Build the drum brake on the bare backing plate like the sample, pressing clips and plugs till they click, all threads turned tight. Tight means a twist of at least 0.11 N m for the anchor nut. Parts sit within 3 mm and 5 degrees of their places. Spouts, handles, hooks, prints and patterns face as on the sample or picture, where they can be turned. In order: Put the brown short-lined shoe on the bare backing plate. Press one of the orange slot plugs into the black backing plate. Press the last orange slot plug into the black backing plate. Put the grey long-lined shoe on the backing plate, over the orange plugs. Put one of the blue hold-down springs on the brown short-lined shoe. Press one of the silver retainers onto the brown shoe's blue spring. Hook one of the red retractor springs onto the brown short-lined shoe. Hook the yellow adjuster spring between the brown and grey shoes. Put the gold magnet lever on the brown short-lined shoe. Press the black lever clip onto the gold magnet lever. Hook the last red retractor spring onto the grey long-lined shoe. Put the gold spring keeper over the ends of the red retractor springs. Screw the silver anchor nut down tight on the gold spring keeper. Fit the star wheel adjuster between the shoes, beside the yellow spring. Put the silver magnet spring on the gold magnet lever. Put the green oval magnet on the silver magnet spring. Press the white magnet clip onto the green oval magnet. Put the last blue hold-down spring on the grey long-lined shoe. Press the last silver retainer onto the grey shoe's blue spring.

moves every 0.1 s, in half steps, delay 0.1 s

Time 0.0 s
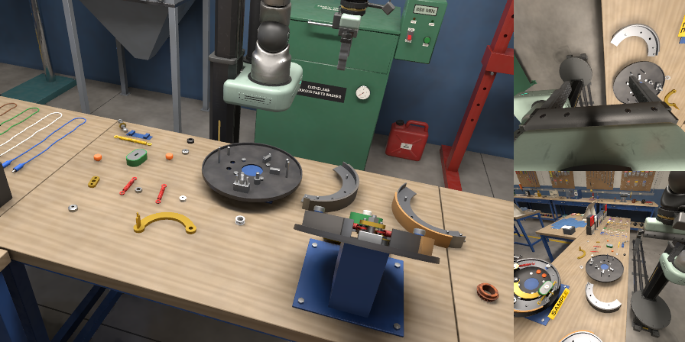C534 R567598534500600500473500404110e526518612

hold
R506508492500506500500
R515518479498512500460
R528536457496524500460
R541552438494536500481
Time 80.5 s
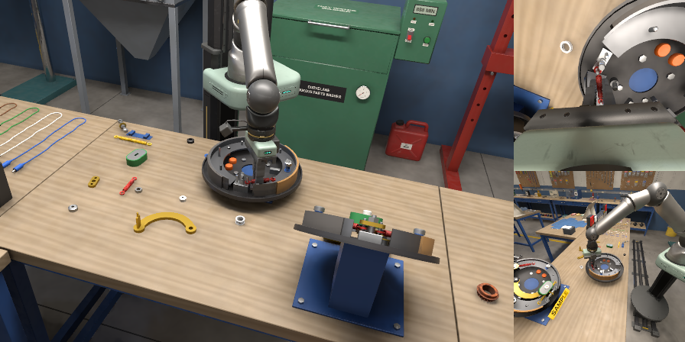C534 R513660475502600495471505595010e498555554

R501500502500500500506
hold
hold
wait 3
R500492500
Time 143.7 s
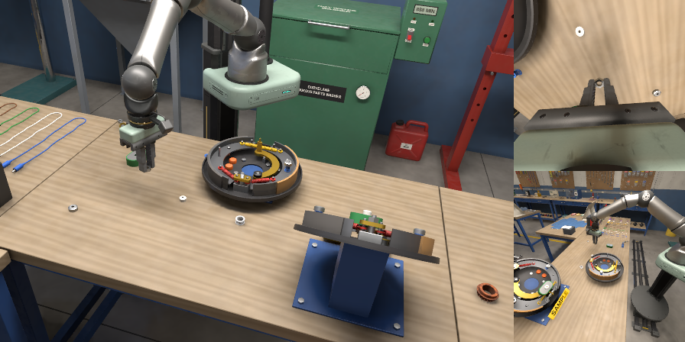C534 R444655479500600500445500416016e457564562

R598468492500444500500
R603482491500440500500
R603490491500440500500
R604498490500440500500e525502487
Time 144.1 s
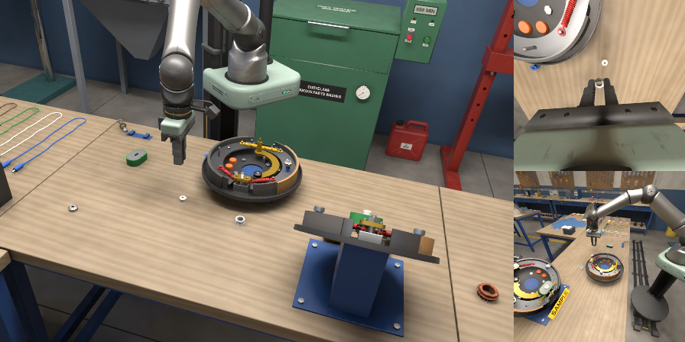C534 R466649477500600500486500401016e464558562

R604500490502442499500e525506484
R603500491500442500500e528506481
R598500492500444500500
R582500494500454500500
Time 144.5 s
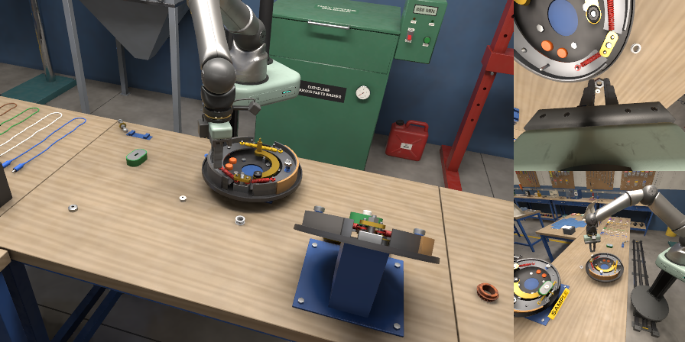C534 R489649475500600500532500405016e470558559

R565500494499464498500
R545500497499474498500
R526500498500486500500
R512500499500494500500
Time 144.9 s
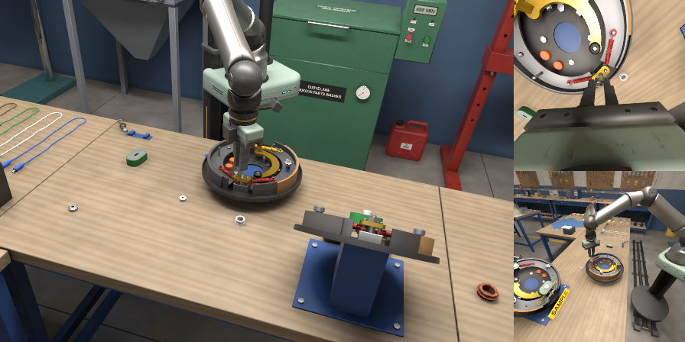C534 R502649474500600500555500416016e475559556

R504500499500498500500
hold
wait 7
R497506500
R497510500
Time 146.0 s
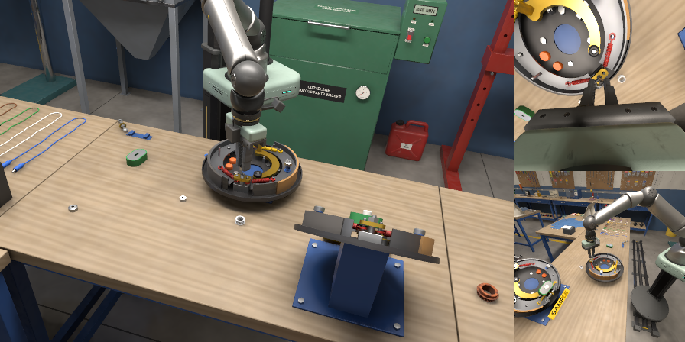C534 R503649474500600500556500417016e476560555

R499512498
R500512500
R500512500
R500512500
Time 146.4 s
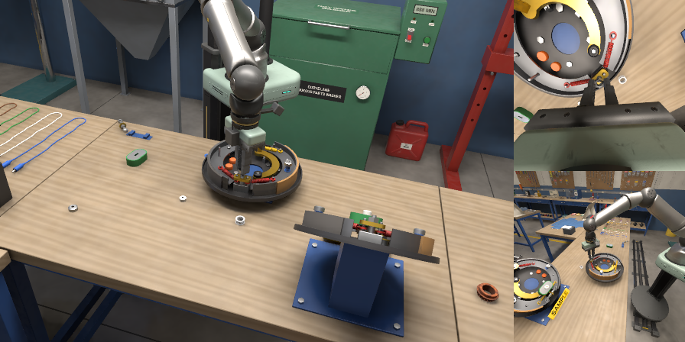C534 R502651474500600500556500417016e476561555

R500512500
R500510500
hold
hold
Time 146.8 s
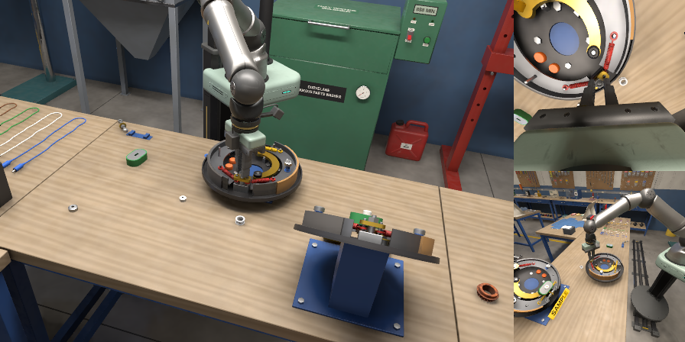C534 R503654474500600500556500417016e476562554

hold
R499504498500548500500
R499504498500596500500
R499504498500612500500
R499504498500614500500e524488499
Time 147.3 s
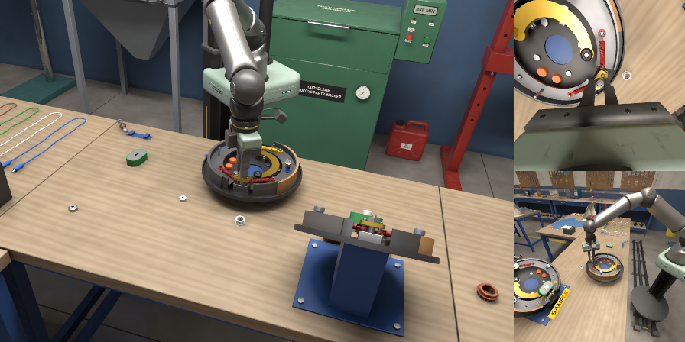C534 R503654474500600500523500403016e479560554

R499504498500614500500
R499504498500616500500
R499504498500616500500
R499504498500614500500
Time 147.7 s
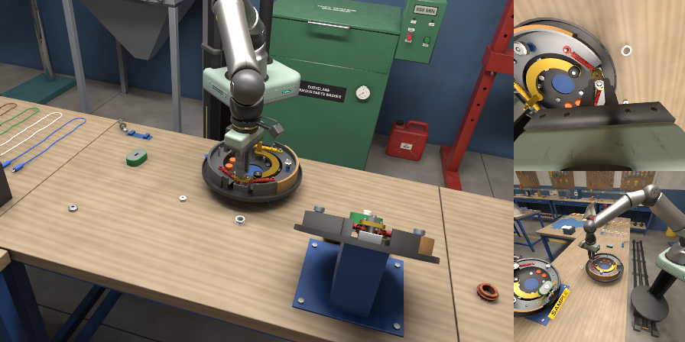C534 R503654474500600500441500420016e485557554

R499504498500614500500
R499504498500614500500
R499504498500614500500e526496501
R499504498500616500500
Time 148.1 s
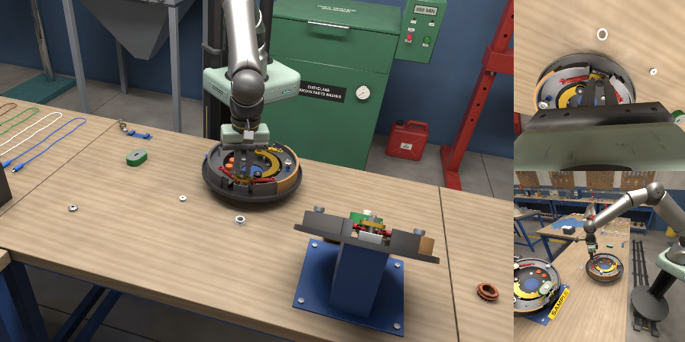C534 R503654474500600500400500493016e493555555

R499504498500616500500
R499504498500614500500
R499506498500614500500
R497506500500614500500
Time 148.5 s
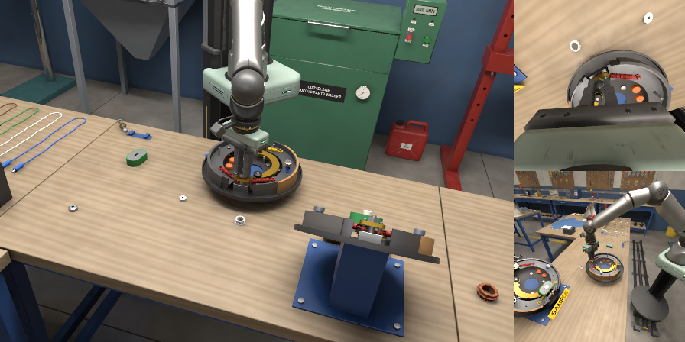C534 R503654474500600500431500572016e499554555

R497506500500614500500
R497506500500616500500
R497506500500616500500e527504500
R497506500500606500500
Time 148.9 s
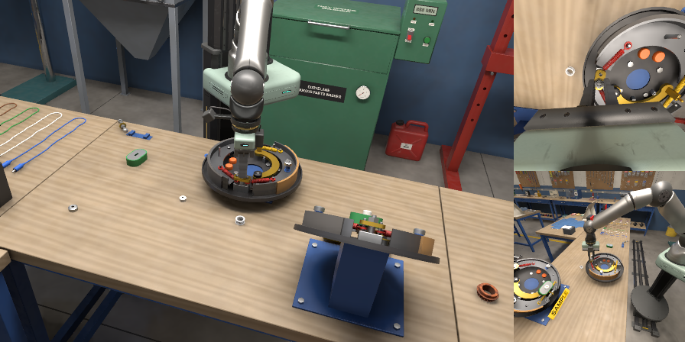C534 R503654474500600500511500599016e507554555

R497504500498566501500
hold
R497504500500504500500
hold
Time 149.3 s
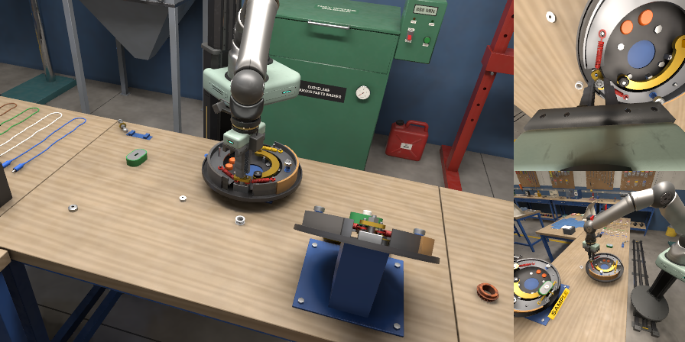C534 R503654474500600500558500582016e511555555

R497504500500502500510
R497504500500500500509
hold
hold
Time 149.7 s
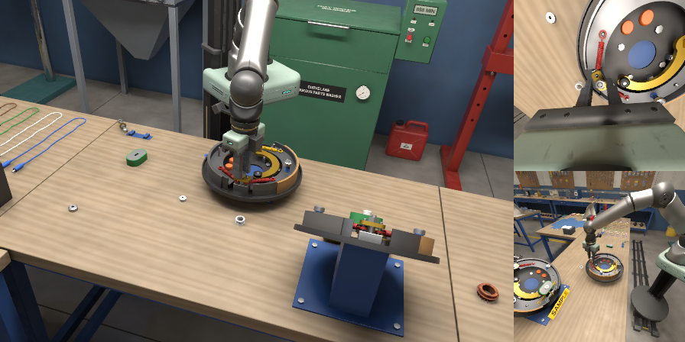C534 R502654474500600500558500581025e511555555

R500500500500494500500
R500500500500452500500
R500500500500408500500
R500500500498392501500
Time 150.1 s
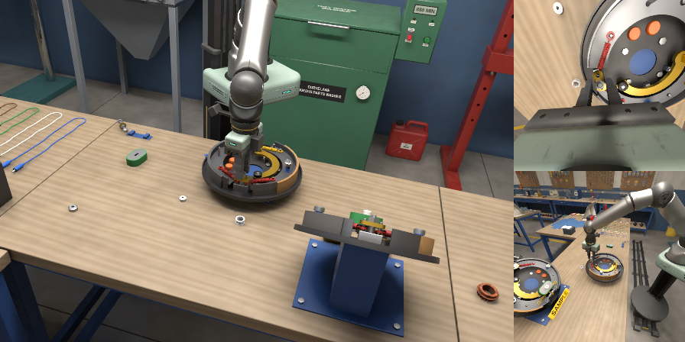C534 R502654474500600500535500594025e509555554

R500500500498388501500
R500500500500388500500
R500502500500388500500e462502499
R500502500500388500500
